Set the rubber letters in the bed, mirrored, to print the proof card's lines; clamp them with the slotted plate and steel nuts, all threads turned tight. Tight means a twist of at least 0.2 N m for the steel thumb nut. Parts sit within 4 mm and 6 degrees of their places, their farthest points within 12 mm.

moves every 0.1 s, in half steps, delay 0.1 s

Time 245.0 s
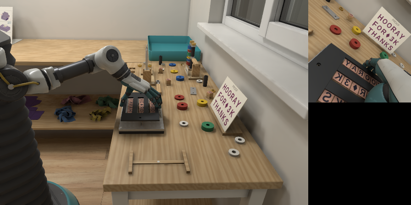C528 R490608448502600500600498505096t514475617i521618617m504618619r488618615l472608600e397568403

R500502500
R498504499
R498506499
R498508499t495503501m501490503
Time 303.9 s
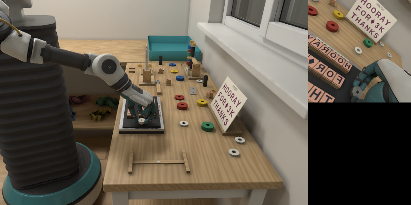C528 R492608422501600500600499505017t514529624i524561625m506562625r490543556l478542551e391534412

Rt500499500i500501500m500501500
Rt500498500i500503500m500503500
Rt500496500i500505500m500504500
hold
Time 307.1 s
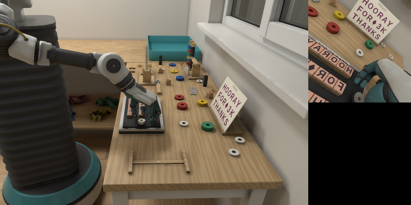C528 R494608425500600499600500505033t513521625i524569625m506569625r490540566l479539560e392538416

R472498438
R506498435
R537500465m499492499
R542498521i498494499m500498500
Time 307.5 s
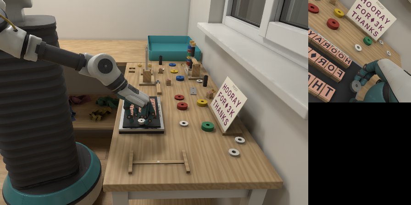C528 R490608418500600499600500505033t515525624i525575626m507571626r490540566l479539560e390530410

R526494568t500499500
R489494566
R460494536t506506500
R453498482i501500500
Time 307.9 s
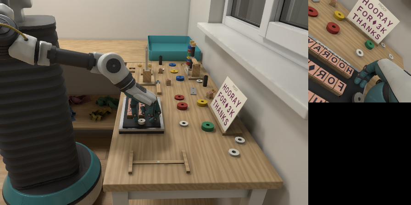C528 R494608426500600499600500505033t513521625i523569625m507569626r490540566l479539560e392538416

R472498440t500501500
R508498436
R538500463i499499500m499492498
R542498519i498494499
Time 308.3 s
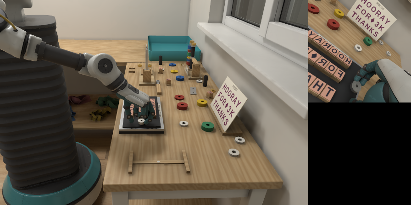C528 R490608419500600499600500505034t515524625i526574626m507571626r490540566l479539560e390530410

R526496568m500499500
R489496566
R460494536t506506499m500501500
R455496483i500501500
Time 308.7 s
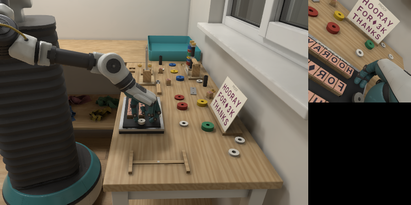C528 R494608426500600499600500505033t513521625i524569625m507569625r490540566l479539560e392538416

R472496440t501501500
R508498436
R538500463m499492498
R542500521i499494499
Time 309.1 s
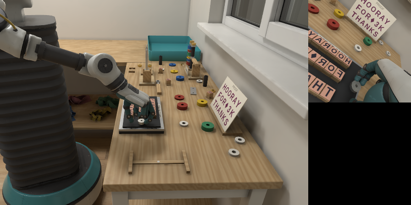C528 R490608418500600499600500505034t515524624i525575626m507571626r490540566l479539560e391530409

R526496568i500498500m500499500
R489496566
R460494536t505506499m500501500
R453496482
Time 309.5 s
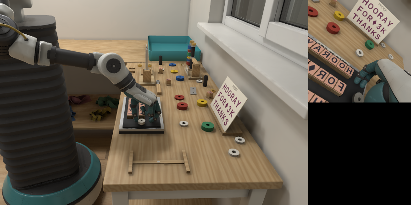C528 R494608426500600499600500505033t514521625i524569625m507569625r490540566l479539560e392538416

R472496438t500501500
R508498436
R538502463m498492499
R542502519m499497500
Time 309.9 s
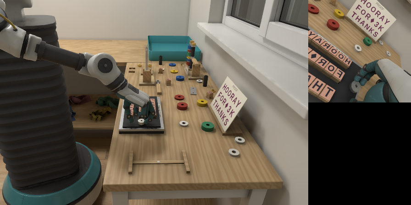C528 R490607418500600499600500505033t515524624i525574626m507571625r490540566l479539560e391530409

R527496566m500499500
R489494566
R460492538t506506500
R455496483m500501500
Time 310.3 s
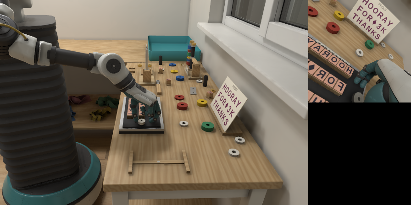C528 R494608425500600499600500505033t513521625i524569625m506569625r490540566l479539560e392538416

R472498440
R508500436
R538502463m499493499
R541502516t500499500
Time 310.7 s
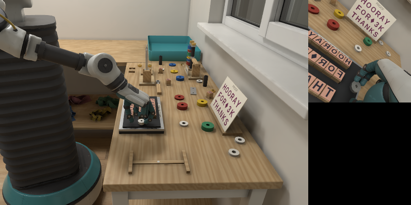C528 R490607419500600499600500505033t515525625i525574626m506571626r490540566l479539560e390530409

R527496566m500499500
R489494566
R459492540t506505500
R455496483t503505499
